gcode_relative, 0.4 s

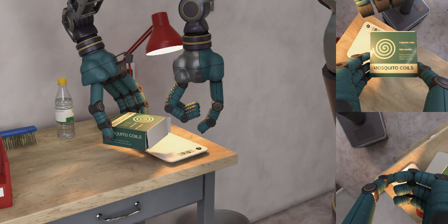R 557 311 131, -1 -8 -100, 28 96 -7, 0, tips 0 0 232, 37 18 173, 0 18 173, -37 18 173. L 655 541 125, -24 -33 -91, -81 59 0, 144, tips 0 92 232, 37 -80 234, 0 -80 234, -37 -80 234. Camera -719 715 578, 93 -22 -29, -23 -97 -1

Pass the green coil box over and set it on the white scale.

T1 G91 G1 X-18.7 Y63.1 Z38.0 A0.0 B-6.5 C23.3 S0.0
T2 G91 G1 X0.5 Y-3.1 Z0.4 A0.0 B0.0 C-1.0 S129.9
